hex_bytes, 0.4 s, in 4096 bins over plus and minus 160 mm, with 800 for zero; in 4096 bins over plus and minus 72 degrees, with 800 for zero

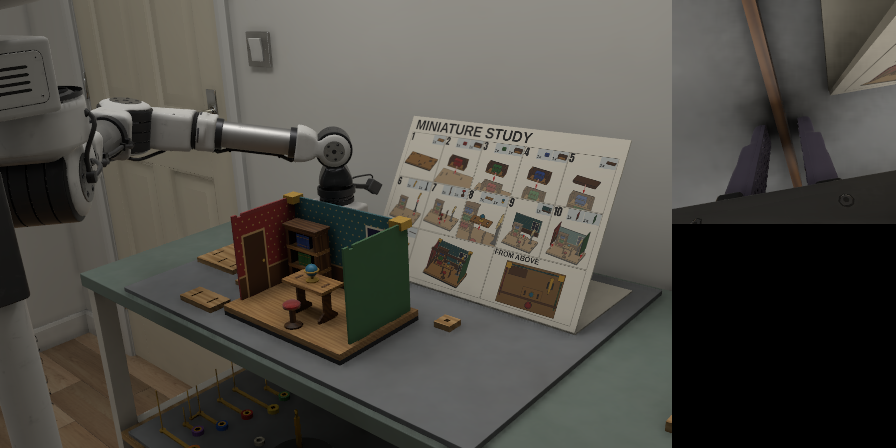R -25 521 1273, 0 100 0, 73 0 -68, 26. Base. Camera 543, -2 33 94, 100 7 0

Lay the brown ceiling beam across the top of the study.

8018017FF800800800FA0800800800
